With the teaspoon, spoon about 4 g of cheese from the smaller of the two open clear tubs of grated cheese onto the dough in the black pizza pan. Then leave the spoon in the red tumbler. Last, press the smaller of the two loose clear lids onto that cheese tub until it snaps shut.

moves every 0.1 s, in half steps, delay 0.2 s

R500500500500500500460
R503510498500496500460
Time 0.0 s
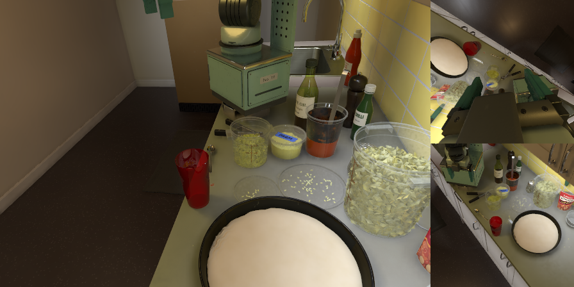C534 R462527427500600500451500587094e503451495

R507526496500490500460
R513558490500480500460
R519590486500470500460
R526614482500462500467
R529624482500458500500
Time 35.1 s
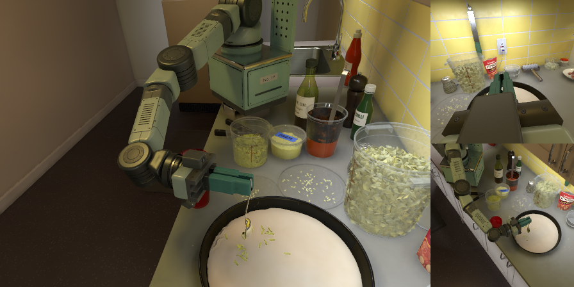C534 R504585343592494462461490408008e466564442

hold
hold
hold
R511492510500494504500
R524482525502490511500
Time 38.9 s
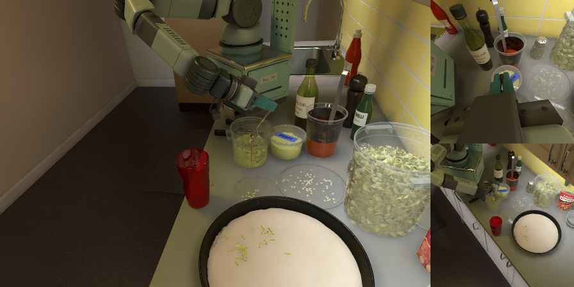C534 R531595431583553519525496403008e436523473

R481532495
R482532494
R484530493499500503500
R492520498498500508500
R500504500496500512500
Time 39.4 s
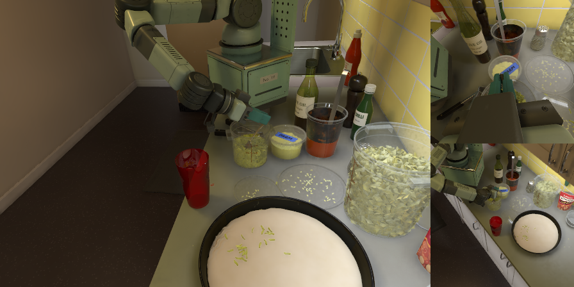C534 R526604430583553519525496403009e435529473

R505494501495500515500
R508490502496500516500
R508490502494500518500
R507490503494500518500
R507492503494500518500
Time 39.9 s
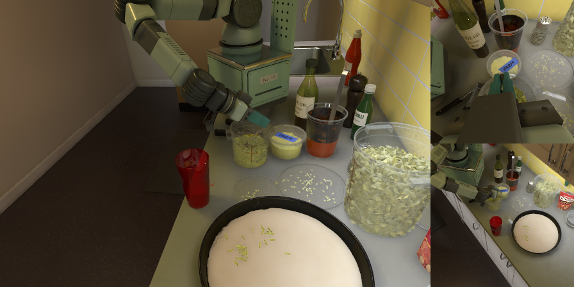C534 R526605429577562518525496403009e438522470

R507492503496500516500
R507488503496500516500
R508482502497500514500
R510472501496500509500
R511462503499500505500
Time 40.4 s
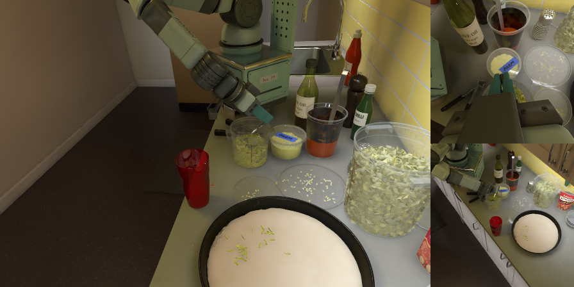C534 R528603430567573514526496403008e444509467

R512460504499500505500
R516464504496500509500
R520478506493500519500
R523492507492500529500
R520500506490500534500
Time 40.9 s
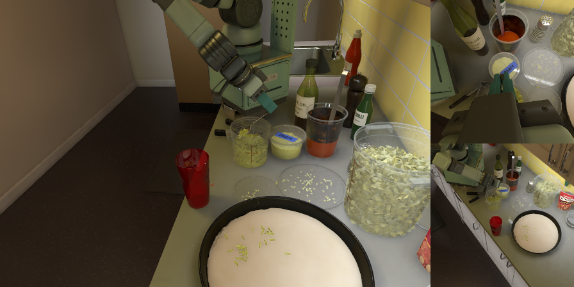C534 R531594431561578512526495404008e450497468

R518506503490500537500
R514508489490502534500
R513510471492504529500
R512512446493508523500
R510516424496514516500
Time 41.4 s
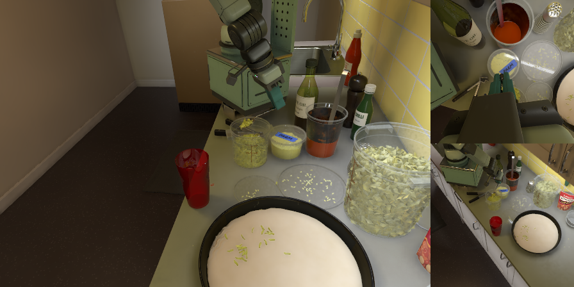C534 R536594431536593505527494404008e476476463

R507518400496518509500
R505522385499520505500
R505522378499520503500
R505522373498522501500
R502518377499522498500
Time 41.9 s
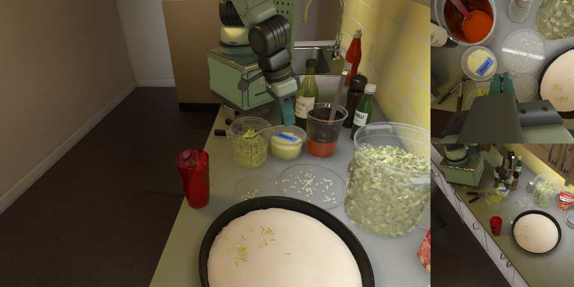C534 R538598411524597498516494401008e490479452

R502514377499524494500
R498508377497526488500
R495502379496530482500
R491496386495532477500
R487490391494534471500
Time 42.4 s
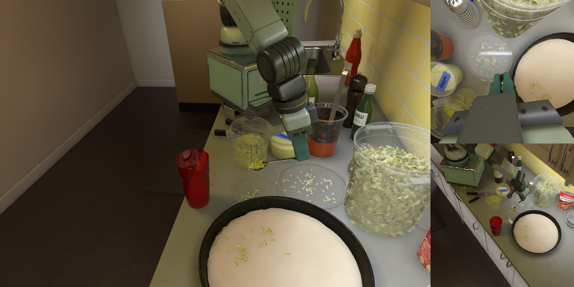C534 R539603378527596493495494400008e492496438

R481486395494534466500
R477484404493530465500
R473484421489524460500
R471480440487516456500
R463478459484508451500
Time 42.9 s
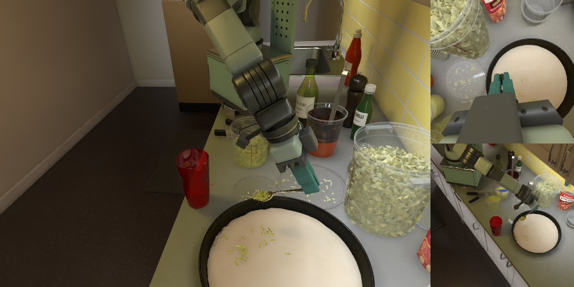C534 R536600351546586479466495406008e485514433

R463476473482502450500
R455474483479502447500
R452466490478502445500
R444462497478500441500
R440462501477500439500
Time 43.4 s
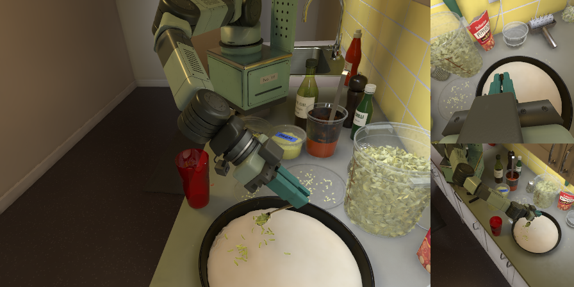C534 R527595341574557466458500409008e468535437

R439468504478500441500
R443474506479500447500
R456484505484500458500
R470492504490500471500
R488496503
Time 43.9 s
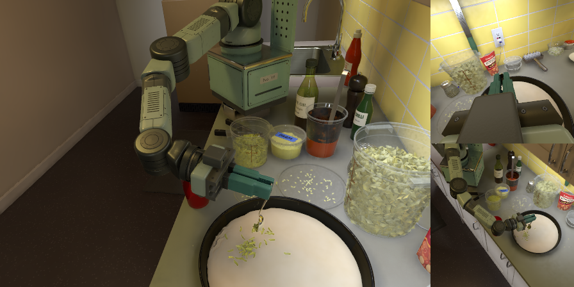C534 R512586341591507459458504409008e462560444

R497498502498500497500
hold
hold
hold
hold
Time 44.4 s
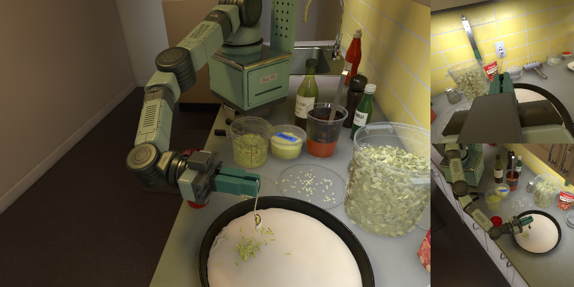C534 R508585342591493459459504409008e464566444

hold
hold
hold
hold
hold
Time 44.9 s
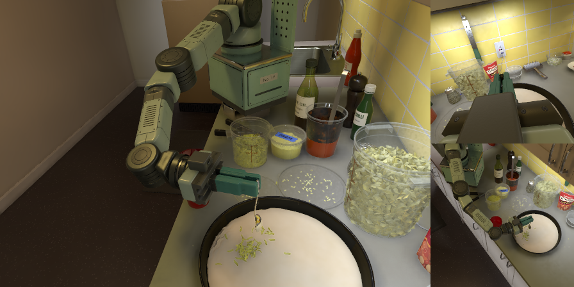C534 R508585342591494459459504409008e464566444

hold
hold
hold
hold
hold
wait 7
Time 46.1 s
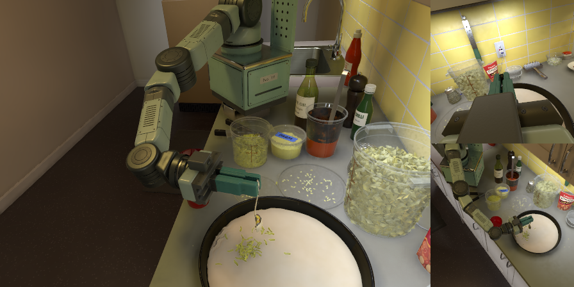C534 R508585342591494459459504409008e464566444

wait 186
R508502498500498504500
R518506496503496512500
R537512492506492525500
R552520489508490537500
R563526488510488543500
R562530490510488548500
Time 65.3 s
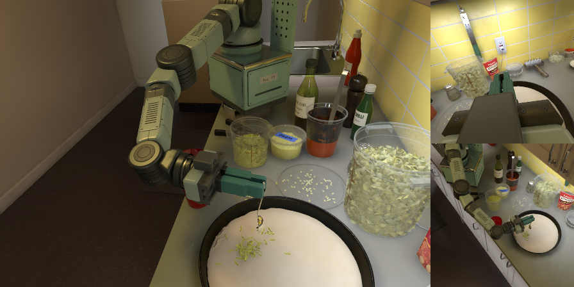C534 R511586341592502461461503408008e465563442

R560536491510486548500
R560542491511486549500
R557546494510488548500
R551548495509488546500
R540550497508492540500
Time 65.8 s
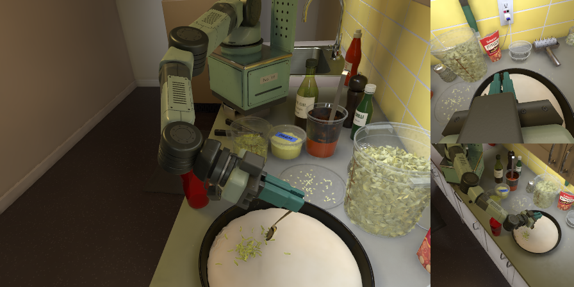C534 R527595338587542474473497404008e476550433

R529552498505494532500
R516550500505498523500
R512548500504498518500
R504536500502500515500
R504522500501500509500
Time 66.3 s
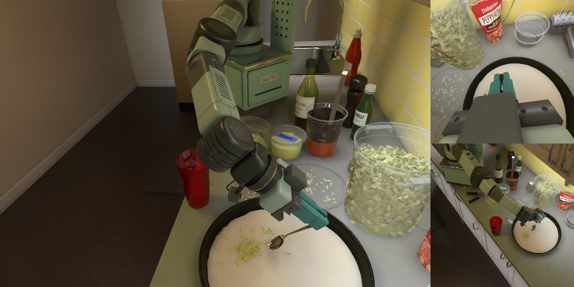C534 R537608338570569483481496402008e492547427

R502510499
hold
hold
hold
hold
